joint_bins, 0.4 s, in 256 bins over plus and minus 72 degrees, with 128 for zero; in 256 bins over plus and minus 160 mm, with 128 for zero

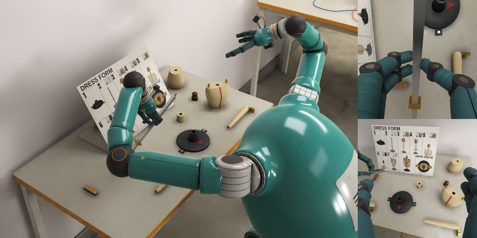R joints 44 95 61 141 -79 96 -35, 374 -279 1124, 85 19 -49, 21 -98 -2, 126, tips 0 -75 146, 12 74 147, -12 74 147. L joints 109 51 -51 93 -82 90 -120, 539 22 893, -2 -38 -93, -99 12 -3, 6, tips 0 11 145, 12 -12 146, -12 -12 147. Torso joints 322. Base. Camera -293 1075 1915, 45 -66 -60, -83 -56 0

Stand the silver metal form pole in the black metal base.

128 128 128 128 128 128 128 255 128 128 128 128 128 128 128 128 128 119 129 142 137 136 110 133 0 128 128 128 128 128 128 128 128 128 128 128 128 128
